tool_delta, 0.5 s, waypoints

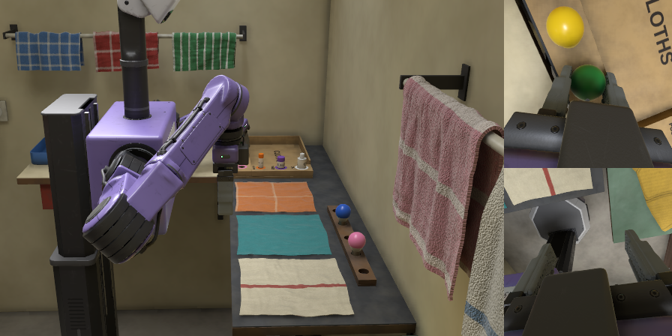R -49 464 1088, 0 100 0, 3 0 -100, 94. L -36 668 2090, 22 89 40, 88 0 -48, 43. Base. Camera 735, 0 34 94, 100 -1 0

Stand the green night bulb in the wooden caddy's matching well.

R500500500 L496500508500500500497 B500500500
